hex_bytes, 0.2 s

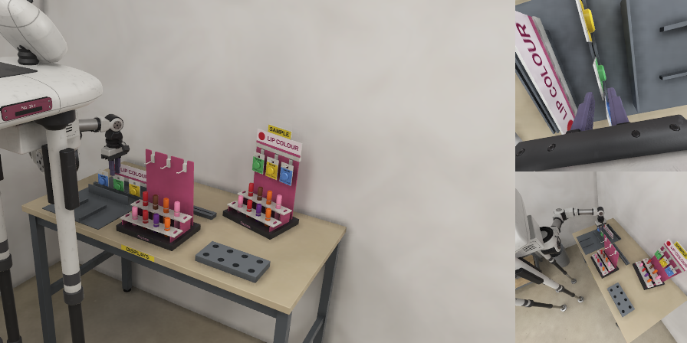R -557 849 1906, -1 100 0, -45 0 -89, 22. Base. Camera 948, 3 39 92, 100 -8 0

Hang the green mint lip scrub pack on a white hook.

80D8058AC800800800CC3800800800
